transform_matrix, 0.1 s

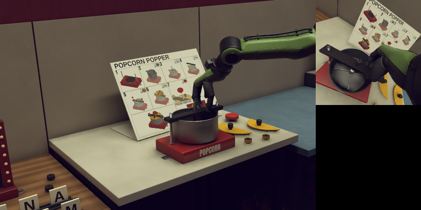R 555 -503 135, 6 6 -100, 42 -91 -2, 24, tips 14 25 124, 23 63 125, 6 64 125, -10 43 56. Base. Camera 847 756 528, -11 -95 -28, -99 13 -5
matrix: 0.905 0.420 0.062 0.555 0.417 -0.907 0.056 -0.503 0.080 -0.025 -0.996 0.135; gripper: 0.024; thumb: 0.014 0.025 0.124; index: 0.023 0.063 0.125; middle: 0.006 0.064 0.125; ring: -0.010 0.043 0.056
base: 0.000 0.000 0.000

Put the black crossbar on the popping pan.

matrix: 0.906 0.419 0.062 0.559 0.415 -0.908 0.058 -0.504 0.081 -0.027 -0.996 0.133; gripper: 0.009; thumb: 0.020 0.059 0.111; index: 0.020 0.044 0.118; middle: 0.006 0.049 0.119
